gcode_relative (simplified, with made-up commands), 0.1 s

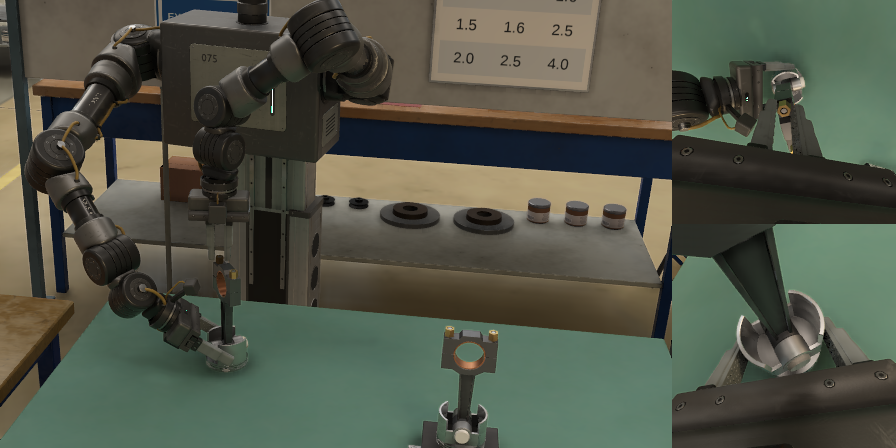R 452 97 33, -35 74 -57, 90 43 0, 79. L 426 77 219, 0 -1 -100, -29 96 -1, 18. Camera 1977 725 969, -89 -24 -38, -28 96 4

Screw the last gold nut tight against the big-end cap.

T1 G91 G1 X0.0 Y0.0 Z0.0 A0.0 B0.0 C0.0 S66.2
T2 G91 G1 X-0.4 Y0.1 Z0.2 A0.0 B0.0 C10.8 S27.5
